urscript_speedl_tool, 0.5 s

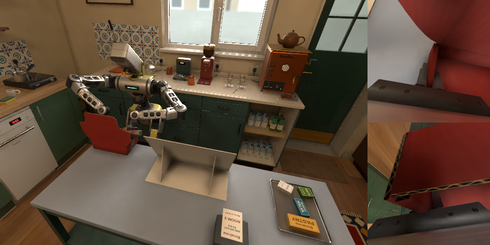R -535 750 905, -16 83 -53, 97 4 -24, 15. L -317 747 848, -13 83 -54, -97 1 26, 9. Base. Camera 800, 1 54 84, 100 -3 0

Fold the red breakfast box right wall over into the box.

speedl(in_tool([-0.053, -0.006, -0.080, -0.04, 0.12, 0.02]), a=5) # right
rq_move(186) # right
speedl(in_tool([0.000, 0.000, 0.000, 0.00, 0.00, 0.00]), a=5) # left
rq_move(255) # left
set_base([0.000, 0.000, 0.002])
